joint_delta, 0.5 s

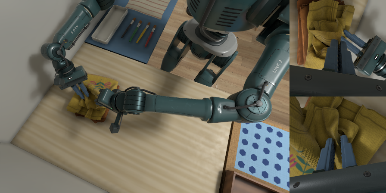R joints 70 34 -71 53 -81 71 -54, 622 -217 82, 13 48 -87, 91 -40 -9, 13. L joints 79 11 -87 65 -89 41 -106, 603 -105 149, 30 -66 -69, 29 -63 73, 3. Torso joints 399. Base. Camera 631 146 684, -29 -25 -93, -68 74 1

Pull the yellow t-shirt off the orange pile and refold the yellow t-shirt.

R498505500508499496507494 L500500500500500500500497 B500500500
